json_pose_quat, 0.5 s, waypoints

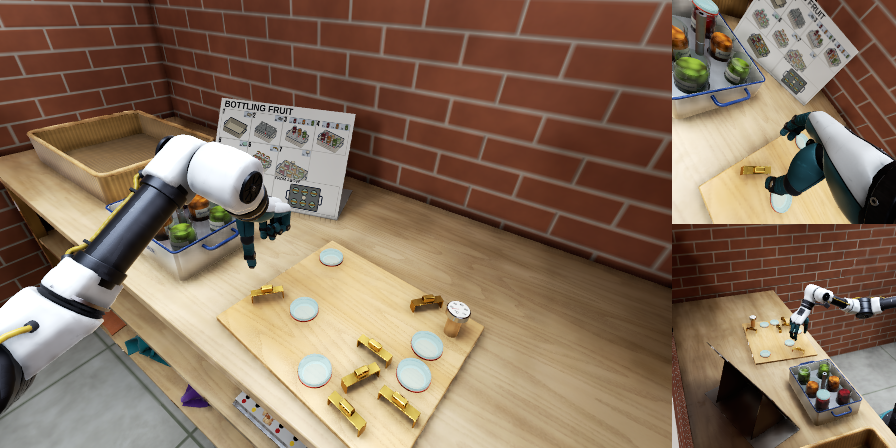R 544 -563 138, 0 0 -100, 99 11 0, 68, tips 15 5 125, 24 88 125, 6 88 125, -10 40 66, -22 39 60. Base. Camera 112 -816 525, 80 20 -56, 27 -96 4
{"arm": {"position": [0.544, -0.563, 0.138], "rotation": [0.000, 0.669, 0.744, 0.001], "gripper": 0.068, "thumb": [0.015, 0.005, 0.125], "index": [0.024, 0.088, 0.125], "middle": [0.006, 0.088, 0.125], "ring": [-0.010, 0.040, 0.066], "little": [-0.022, 0.039, 0.060]}, "base": [0.000, 0.000, 0.000]}

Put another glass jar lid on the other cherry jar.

{"arm": {"position": [0.427, -0.701, 0.107], "rotation": [-0.001, 0.689, 0.725, -0.002], "thumb": [0.015, 0.005, 0.124], "middle": [0.006, 0.089, 0.125], "little": [-0.022, 0.040, 0.059]}}
